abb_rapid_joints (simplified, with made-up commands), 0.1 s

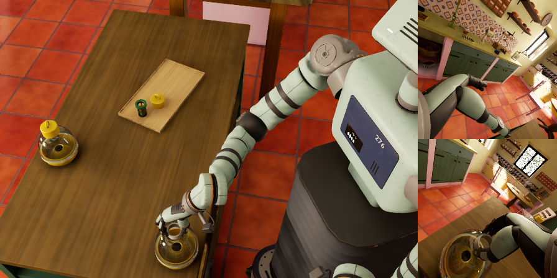R joints 40 12 -36 90 36 -110 106, 534 -60 944, 8 14 -99, 91 -41 1, 31, tips 13 17 104, 19 58 105, 3 63 106. L joints 9 9 7 141 42 -97 125, 453 232 1129, 70 -66 -28, -60 -75 28, 81, tips 13 10 103, 18 -89 104, 3 -89 105. Torso joints 340. Base. Camera 600 435 1987, -19 -58 -79, -95 32 0
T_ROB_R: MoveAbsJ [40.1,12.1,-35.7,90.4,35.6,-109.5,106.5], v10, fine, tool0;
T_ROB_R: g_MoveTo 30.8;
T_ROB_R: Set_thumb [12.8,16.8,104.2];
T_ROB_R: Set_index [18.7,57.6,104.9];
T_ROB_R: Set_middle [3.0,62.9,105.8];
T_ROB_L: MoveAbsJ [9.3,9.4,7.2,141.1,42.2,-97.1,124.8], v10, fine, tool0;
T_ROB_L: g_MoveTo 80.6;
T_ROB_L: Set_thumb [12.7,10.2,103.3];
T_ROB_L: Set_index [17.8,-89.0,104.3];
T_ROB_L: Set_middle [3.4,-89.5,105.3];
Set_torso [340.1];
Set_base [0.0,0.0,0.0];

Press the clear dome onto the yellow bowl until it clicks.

T_ROB_R: g_MoveTo 15.7;
T_ROB_R: Set_thumb [14.3,39.7,97.8];
T_ROB_R: Set_index [17.1,45.1,101.5];
T_ROB_R: Set_middle [3.5,52.9,103.3];
T_ROB_L: MoveAbsJ [9.3,9.5,7.2,141.1,42.2,-97.1,124.8], v10, fine, tool0;
